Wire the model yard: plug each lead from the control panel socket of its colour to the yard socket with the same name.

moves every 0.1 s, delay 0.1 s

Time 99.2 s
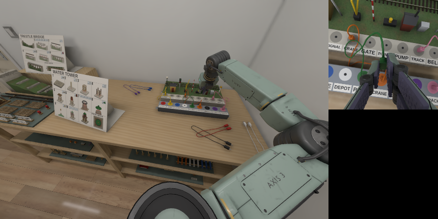C543 R562597395507585552600494496011e584560280

R534508526524508501500
R528511522520507500500
R515519513512504500500
R505526506
R499523502
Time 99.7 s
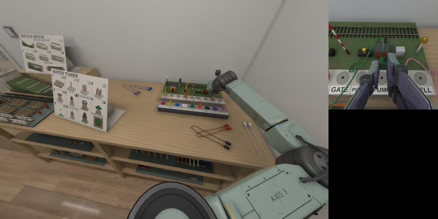C543 R577603405513564576599500484011e590574272

R499515501500500500500
R499507500
R499503500
R500501500
hold
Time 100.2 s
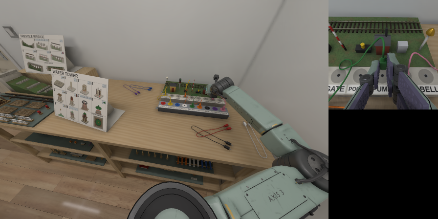C543 R577608406513563576599500484011e590578271

R500501500
R499508500
R498515500
R499519500
R499518500
R500514500499500500500
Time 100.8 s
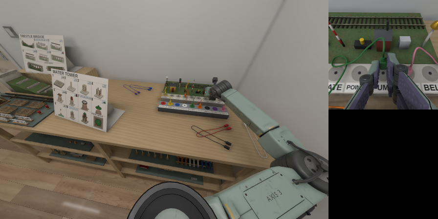C543 R576613406513563576599500484011e590581271

R500509500497500501500
R500507500495500501500
R500506499493500501510
R500505499494500501507
hold
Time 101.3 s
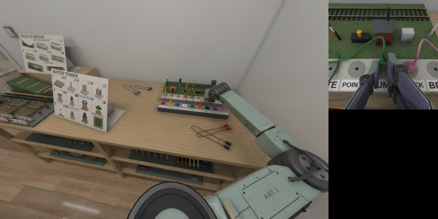C543 R576618406512568573599500484012e589582273

R501502500
R501501500498500500500
R501498500493500501500
R501493500487501502500
R500490501484501503500
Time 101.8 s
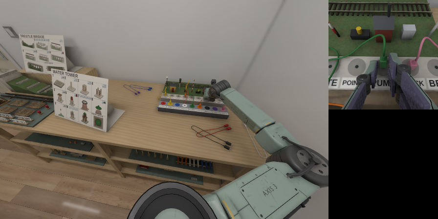C543 R576618406511572568599500484018e589579276

R500490501484500503500
R500493501484500503500
R500493501485500503500
R499495500490500502500
hold
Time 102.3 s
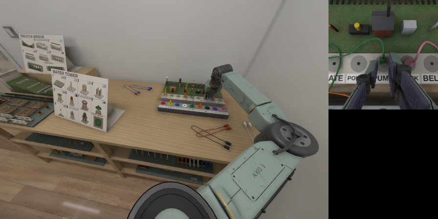C543 R576614406507589545599500484018e581570289

hold
R501501500500500500490
hold
hold
hold
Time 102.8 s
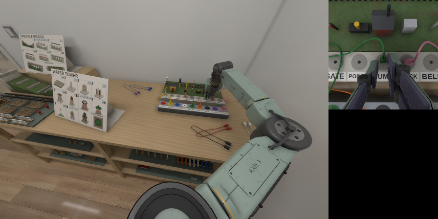C543 R576613406506591542599501484013e580569291

R500501500
R500504500
R500508500
R500513500
R500517500
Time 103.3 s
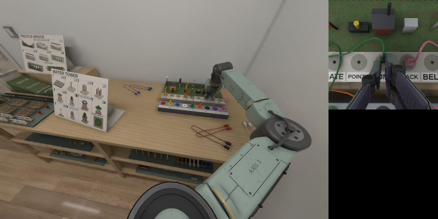C543 R576614406506590542599501484006e580570291

R500521501
R500523502499500500500
R500502502500500500500
hold
hold
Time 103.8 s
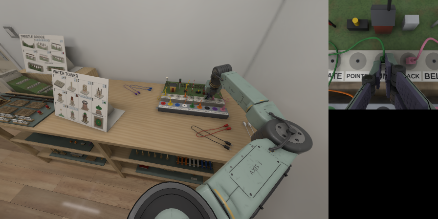C543 R576616406507590543599501484006e581571290

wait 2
R500502501
R500501501
R500501500500500500512
hold
R500500500
R500500501
